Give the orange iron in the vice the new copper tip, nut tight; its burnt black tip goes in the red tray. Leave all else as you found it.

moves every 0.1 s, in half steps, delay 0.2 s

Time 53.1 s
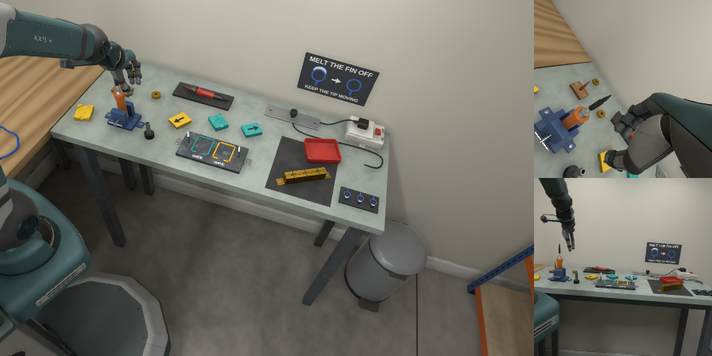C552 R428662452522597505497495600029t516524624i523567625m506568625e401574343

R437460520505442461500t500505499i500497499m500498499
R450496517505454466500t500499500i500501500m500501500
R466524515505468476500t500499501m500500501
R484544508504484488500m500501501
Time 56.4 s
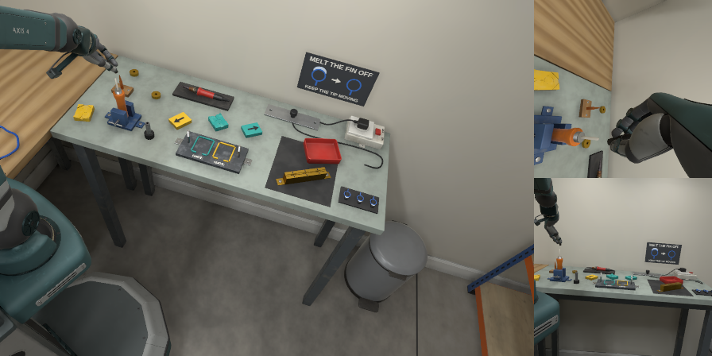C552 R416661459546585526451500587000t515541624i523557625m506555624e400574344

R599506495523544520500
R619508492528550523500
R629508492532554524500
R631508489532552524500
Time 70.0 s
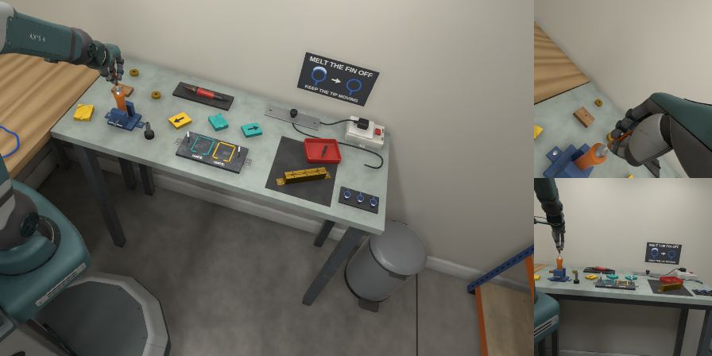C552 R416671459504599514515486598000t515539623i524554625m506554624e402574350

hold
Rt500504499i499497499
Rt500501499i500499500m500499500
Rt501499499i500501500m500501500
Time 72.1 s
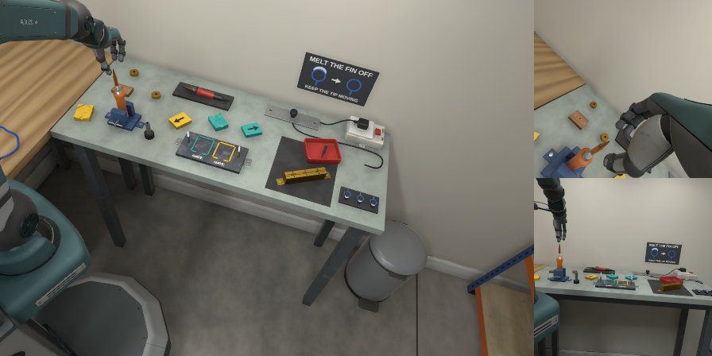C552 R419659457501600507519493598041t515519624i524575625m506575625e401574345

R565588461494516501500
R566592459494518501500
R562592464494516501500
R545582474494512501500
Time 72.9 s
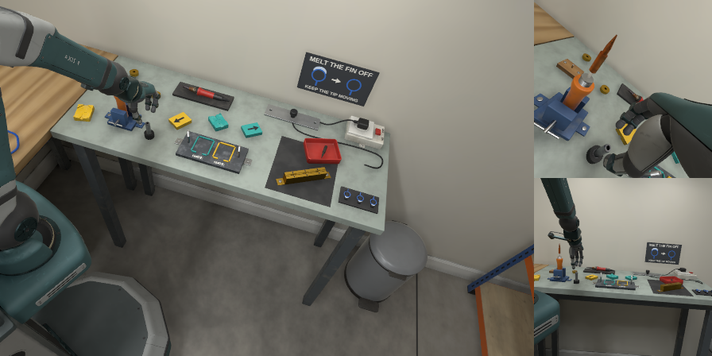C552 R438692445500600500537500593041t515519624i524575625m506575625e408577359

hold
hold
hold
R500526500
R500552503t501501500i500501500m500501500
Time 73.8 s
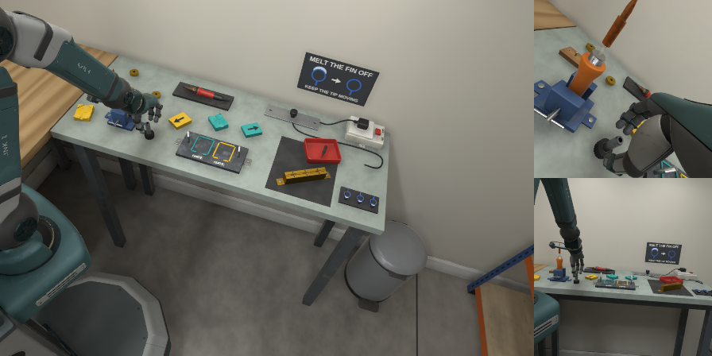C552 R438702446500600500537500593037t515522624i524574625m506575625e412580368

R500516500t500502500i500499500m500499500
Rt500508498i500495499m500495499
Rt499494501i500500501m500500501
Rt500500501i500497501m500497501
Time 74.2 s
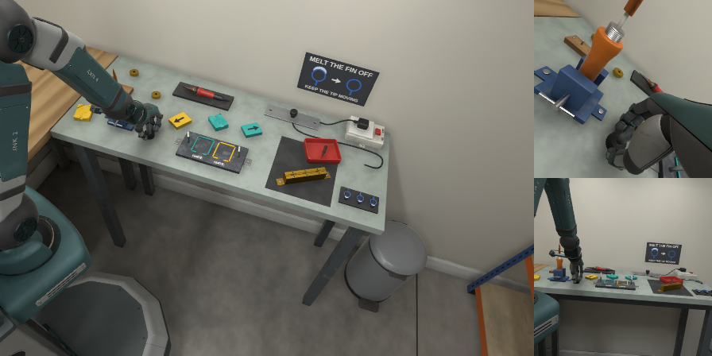C552 R438708446500600500537500593028t516528623i524571625m506571624e413582372

Rm500497501
Rt500502501i500495500m500496500
Rt500503500i500494500m500495500
Rt500501500i500499500m501500500
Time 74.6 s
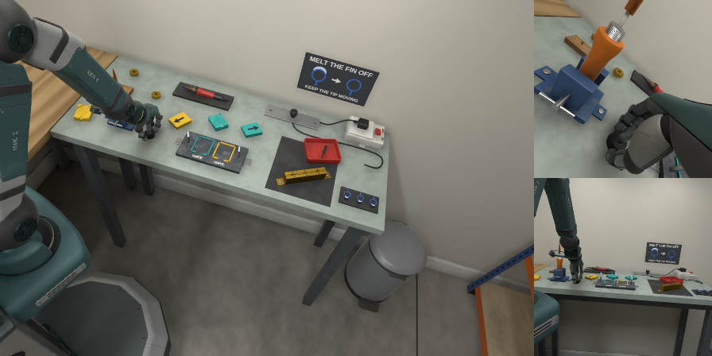C552 R438708446500600500536500593026t515527624i524568626m506568625e413582372

Rt501508498i500497499m500497499
Rt501516495i499494497m500494497
Rt502520493i499491497m499491496
Ri498491497
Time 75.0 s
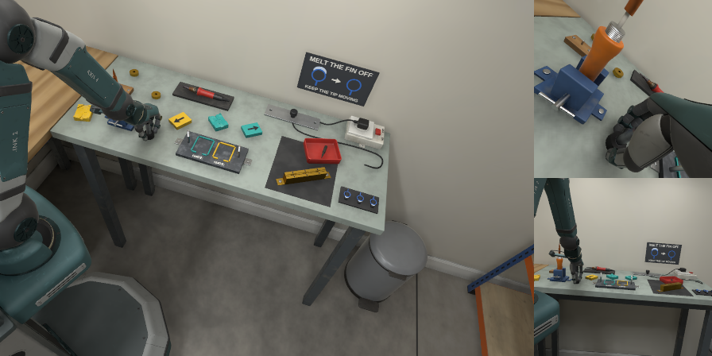C552 R438708446500600500536500593023t515529624i524566625m506566625e413582372

Rt502518494i498490497m500490496
Rm500491497
hold
hold
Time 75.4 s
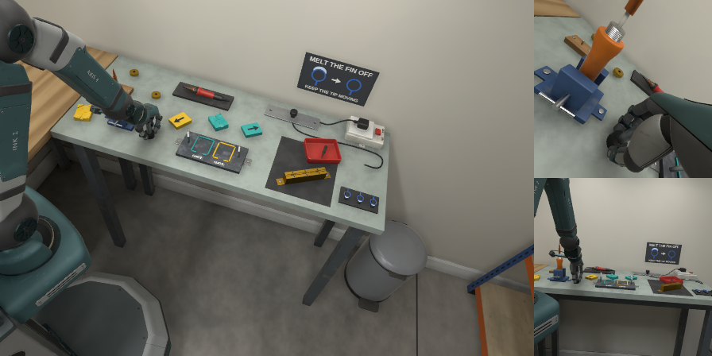C552 R438708446500600500536500593020t516530623i524566625m506566625e413582372

R500472500
R500442500
R497410500
R494394505500498500500
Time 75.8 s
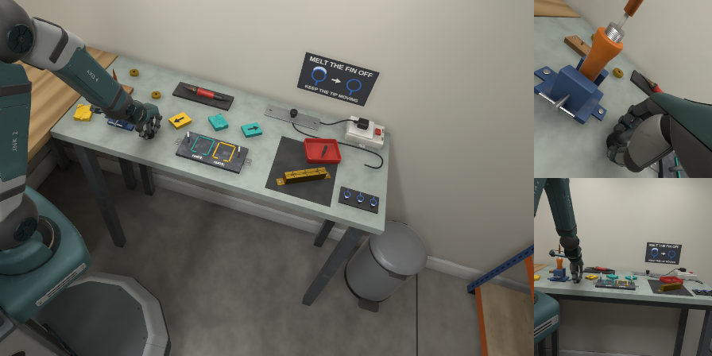C552 R438705446500600500536500593020t516530623i524566625m506566625e412580367

R486386509500496500500
R480386513500494500500
R475388516500492500500
R471392518500492500500
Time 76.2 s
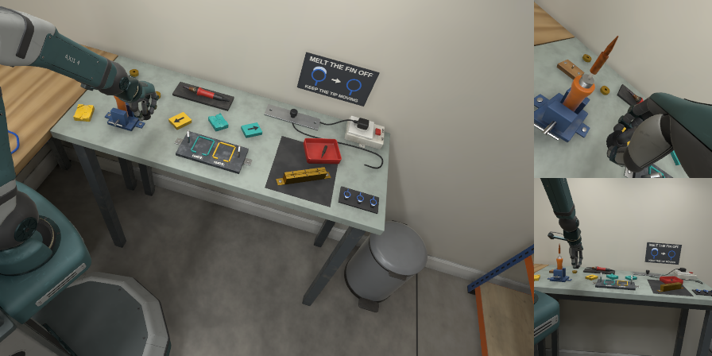C552 R436683447500600501535499594020t516530623i524566625m506566625e405575352

R463402522499490502500
R456416529499488502500
R442450537500484500500
R433480542500482500500
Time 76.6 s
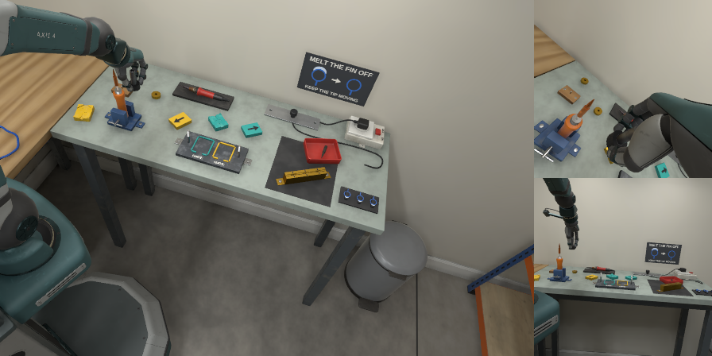C552 R430661451500600500528500596020t516530623i524566625m506566625e402574344

R442502537500486500500
R461514525500492500500
R479512512500496500500
hold
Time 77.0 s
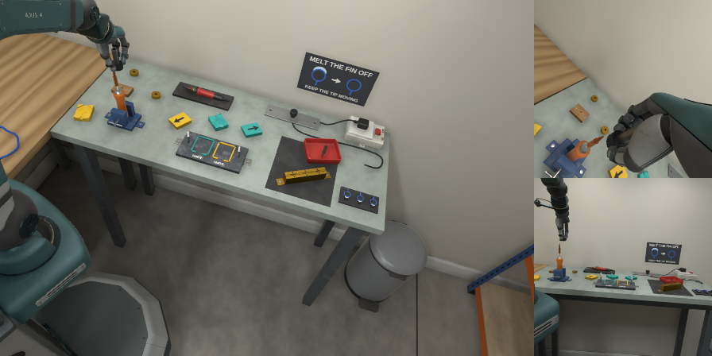C552 R418657458500600500518500598020t516530623i524566625m506566625e402574348

hold
hold
R498524499
R498546496500500500500t501518495
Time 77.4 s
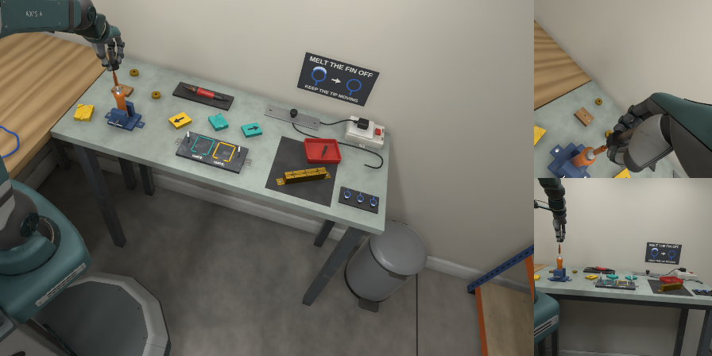C552 R417658459500600500517500599020t516530623i524566625m506566625e402574349

R500552497
R498544499
R500536500
R500532500
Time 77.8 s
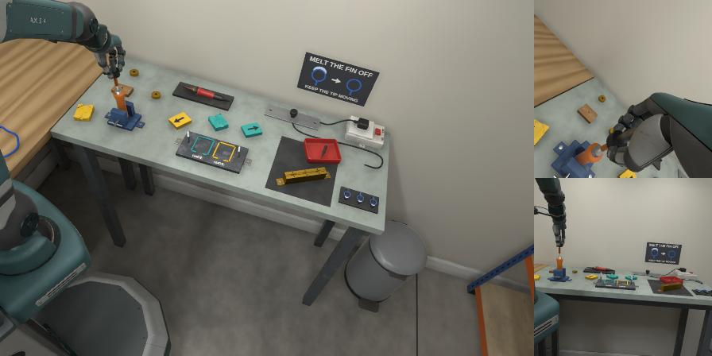C552 R416667459500600500516500599020t515530624i524566625m506566625e402575352

R500530500
R500530500
R500530500
R500526500t501514496i499492499m500493498
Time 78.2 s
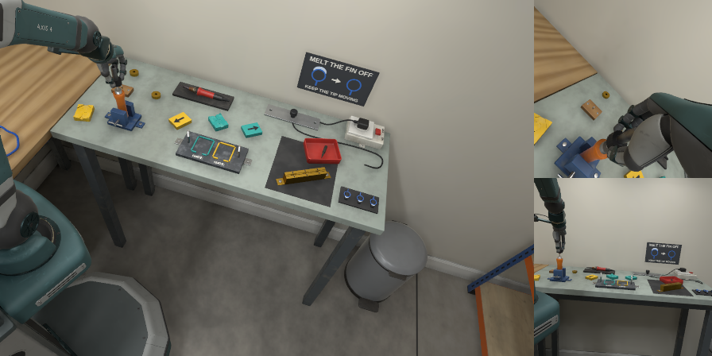C552 R416673459500600500516500599020t515530624i524566625m506566625e403576356

R500516500t500505499i500497500m500498500
Rt500499500i500501500m500501500
Rt500497500i500504500m500503500
Rt500497500i500504500m500504500
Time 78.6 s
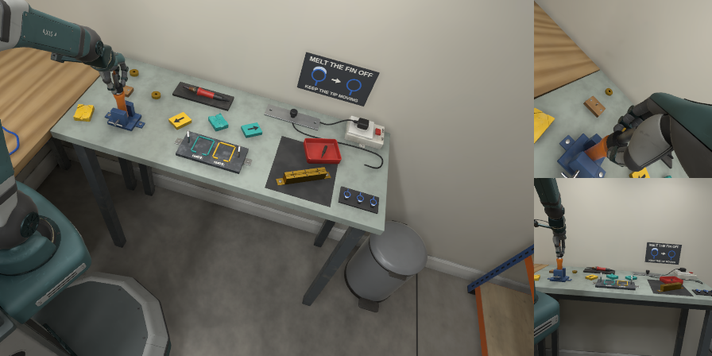C552 R416678459500600500516500599022t515529624i524566626m506566625e403576358

Ri500503500
Rt500497500i500500499m500501500
Ri500500499
Ri500501500
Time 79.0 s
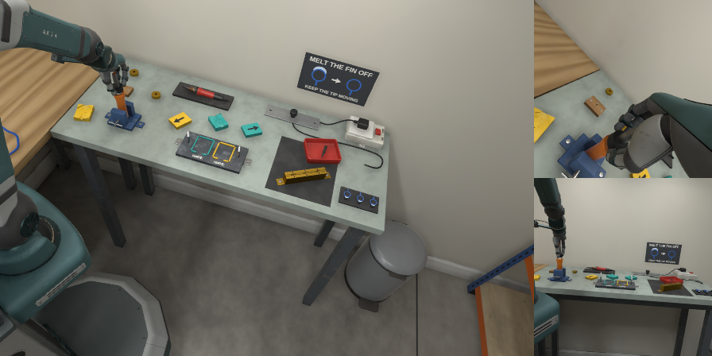C552 R416678459500600500516500599029t515525624i524569625m506570625e403576358

Rm501500500
Rt500499500
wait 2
R497500500493474482500t500488500i500512500m500512500
R493500502484444465500t500482500i500517500m500518500
R489502504470420457500
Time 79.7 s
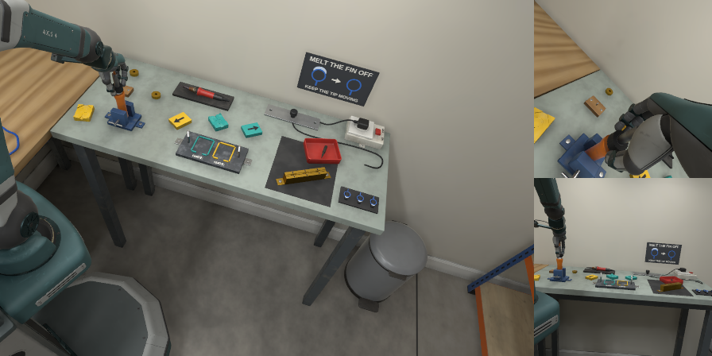C552 R416678459504600498510501599036t515522624i524573625m507572625e403576358

R489502504458408456500
R492502504449402461500
R493500502446400469500
R496498499448398476500
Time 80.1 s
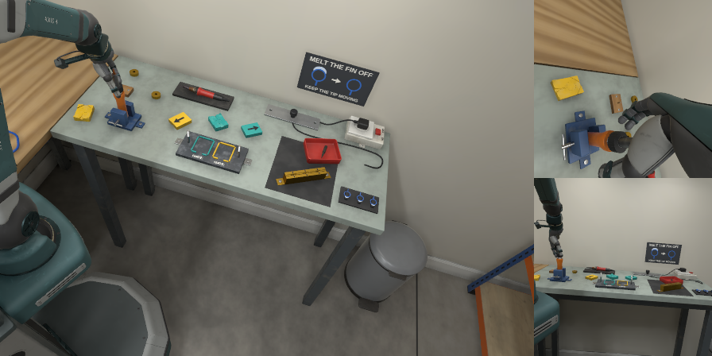C552 R416678459540591486454533583066t515506624i524587625m507588625e403579367

R500494497452394484500
R504488495461390488500
R508486496472388494500
R510484497485384496500
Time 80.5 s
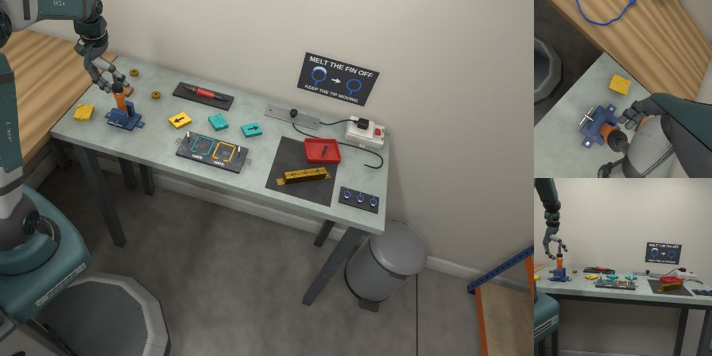C552 R416677459560580497421560516067t515506624i524587625m507588625e403584378

R510484497494382498500
R508486499498382499500
R506492499500384500500t501506500i500495500m500495500
R504496501500396500500
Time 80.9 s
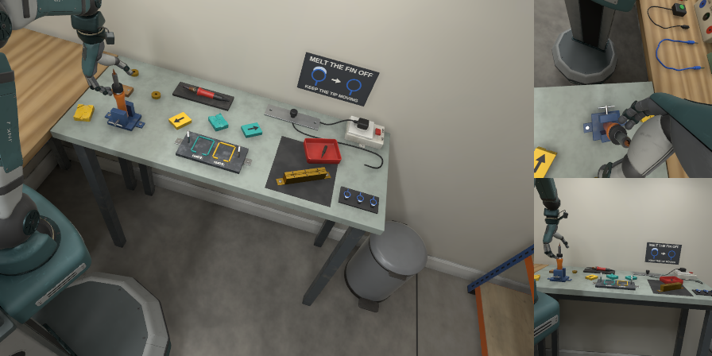C552 R418673460546580539439560449067t515506624i524587625m507588625e403582375

R502498501500414500500t500502500i500499500m500499500
R502500501500450500500t500507500i500497500m500497500
R502500501500482500500t500506500m500498500
Rt500506500i500496500m500497500
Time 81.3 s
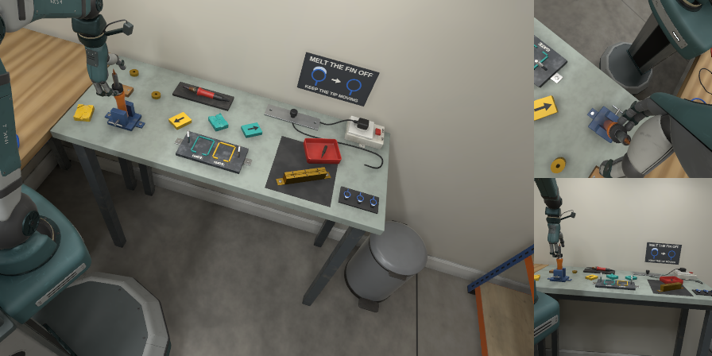C552 R417673461516580558479560423059t515511624i524584625m506585625e403581372

Rt500497500i500499500m500498500
R499500502500504500500t500499500m500499500
R499500502500526500500t500506500i499496500m500496500
R499500502500554500500
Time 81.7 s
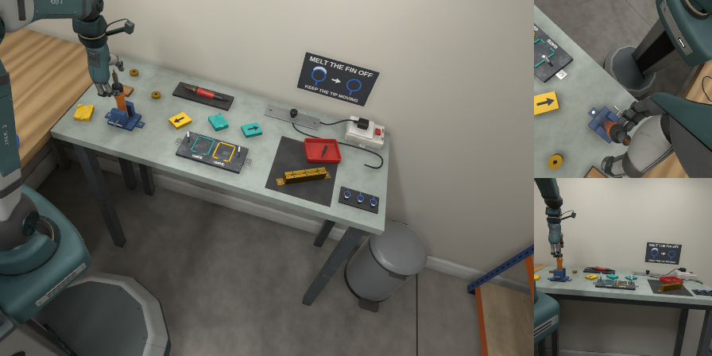C552 R417673461516580558479560423055t515514624i524583625m506584625e403581372

R499500502500584500500
R499500504500604500500
R499502504500616500500m500497499
R501502506503620500500t500495500i500497500m500494500
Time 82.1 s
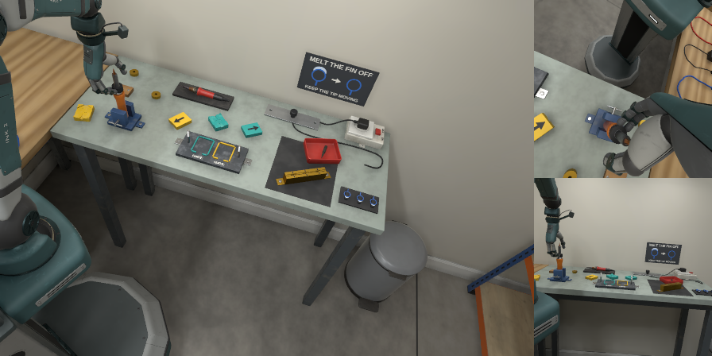C552 R418673460543580541442560444046t515521624i524581625m506583626e403582375

R501502506503620500500i500496500m500493500
R502500504500618500500i500496500m500492500
R505502504500620500500i500496500m500491499
R506502502500620500500i499496500
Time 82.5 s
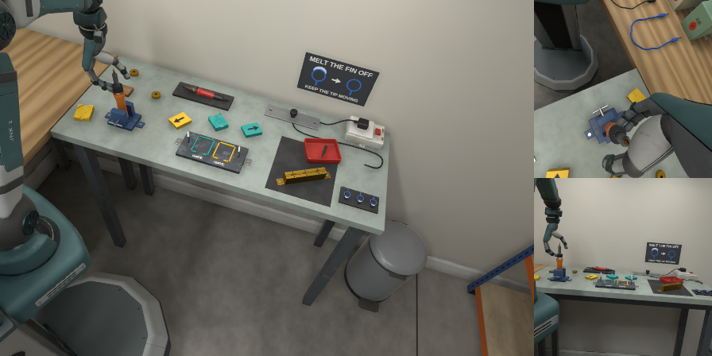C552 R418673459560580495420560506049t515517624i524579625m507582626e403585380

R507502500500620500500m499490498
R507500500500618500500m499490498
R507500498500618500500m499489498
R506500495500620500500m499489498
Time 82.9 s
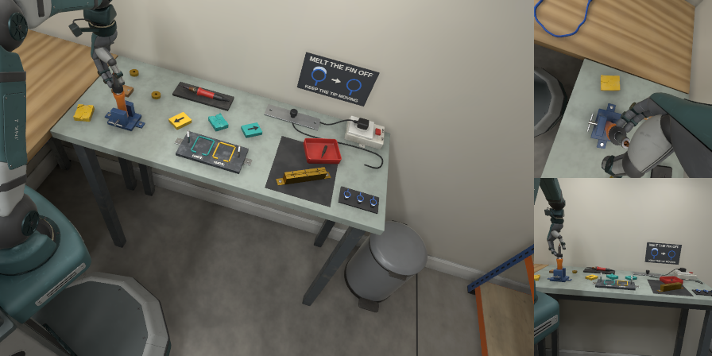C552 R417673458536580451452560564049t515516624i524578626m507581626e405587383

R505500494500620500500m500489498
R506500492500620500500
R504502491500618500500m500488498
R502502491499618502500
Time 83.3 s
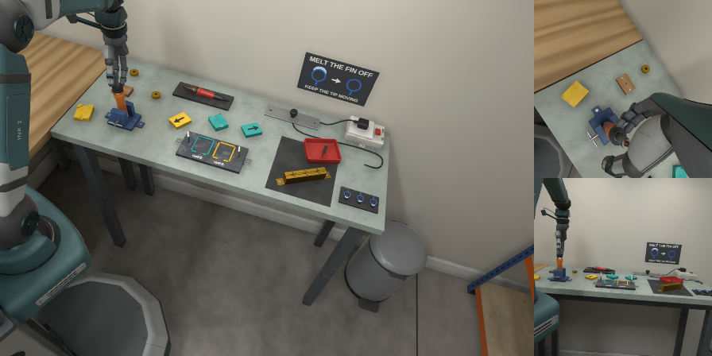C552 R416673459487580442517560578048t515516624i524578626m506581626e407587382

R500500490497620500500m500487497
R497500490497620500500
R494500491497618500500
R493502492499618502500i500498499m501486497
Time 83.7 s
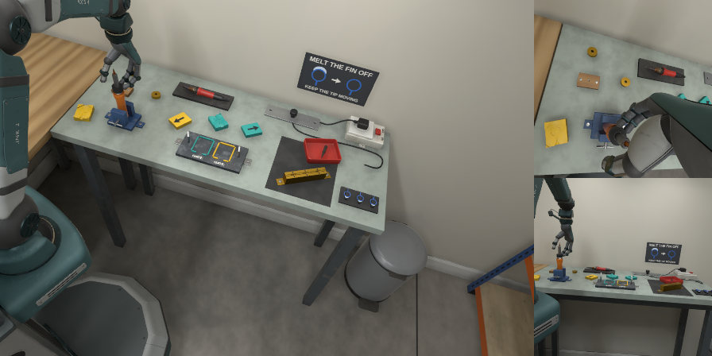C552 R416673459447580471570560539048t515516624i524577626m506580626e408584377

R492502494499620502500m501485497
R490502493497618500500
R490502497497618500500m500484497
R488502499500618500500i499498500m500484496
